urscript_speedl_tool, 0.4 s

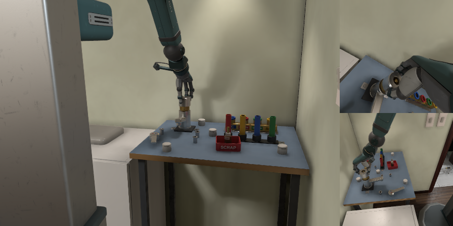R 55 246 1231, -1 100 1, 49 0 87, 43, tips 15 17 124, 21 75 126, 4 74 125. Base. Camera 1231, -1 24 97, 100 3 0

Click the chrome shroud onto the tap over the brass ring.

speedl(in_tool([0.000, 0.000, 0.047, 0.00, 0.00, 0.00]), a=5)
rq_move(181)
set_thumb([0.000, 0.000, 0.000])
set_index([0.000, 0.000, 0.000])
set_middle([0.000, 0.000, 0.000])
set_base([0.000, 0.000, 0.000])
